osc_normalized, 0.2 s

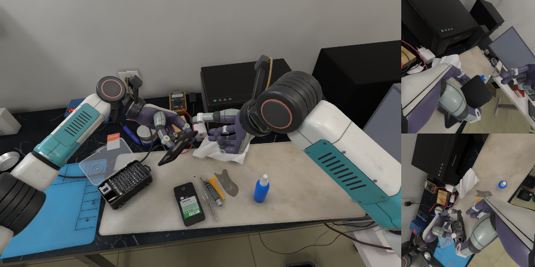R 512 -248 314, 40 85 -34, 21 -45 -87, 69, tips 15 6 122, 24 89 123, 6 89 123, -8 31 79, -18 32 70. L 561 -184 226, -81 -47 -36, -59 63 50, 65, tips 15 -6 122, 24 -85 123, 6 -86 123, -8 -29 64, -17 -31 56. Camera 155 -217 687, 68 -3 -74, -11 -99 -5

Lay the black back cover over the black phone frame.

[-0.019, -0.057, 0.025, 0.000, 0.000, 0.000, -0.48, 0.000, 0.000, 0.000, 0.000, 0.000, 0.000, 0.000, 0.000, 0.000, 0.000, 0.000, 0.000, 0.000, 0.000, 0.000, -0.016, -0.007, -0.050, 0.018, -0.183, -0.113, -0.08, 0.000, 0.000, 0.000, 0.000, 0.000, 0.000, 0.000, 0.000, 0.000, 0.000, 0.000, 0.000, 0.000, 0.000, 0.000]
